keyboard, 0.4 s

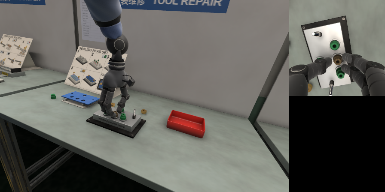R -93 283 509, 0 100 0, -60 0 -80, 22, tips 0 -23 176, 15 22 178, -15 22 178. Base. Camera 351, 4 37 93, 99 -11 0

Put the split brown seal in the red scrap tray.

> x12 thumb 0 7 0 index 0 -7 0 middle 0 -8 0
